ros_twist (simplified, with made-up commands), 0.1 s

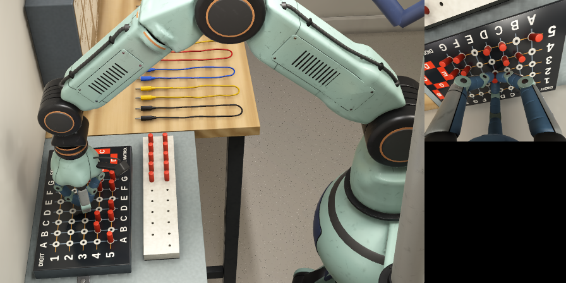R 522 163 60, -1 0 -100, 40 92 0, 4, tips 0 -11 145, 8 5 145, -9 5 145. Base. Camera 57 838 1036, 20 -67 -72, -96 -29 1

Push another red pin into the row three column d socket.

twist: {linear: {x: 0.001, y: -0.001, z: -0.049}, angular: {x: 0.00, y: 0.00, z: 0.00}}
gripper: {position: 0.013}
thumb: {thumb_x: 0.000, thumb_y: 0.000, thumb_z: 0.000}
index: {index_x: 0.000, index_y: 0.000, index_z: 0.000}
middle: {middle_x: 0.000, middle_y: 0.000, middle_z: 0.000}
cmd_vel: {linear: {x: 0.000, y: 0.000}, angular: {z: 0.00}}
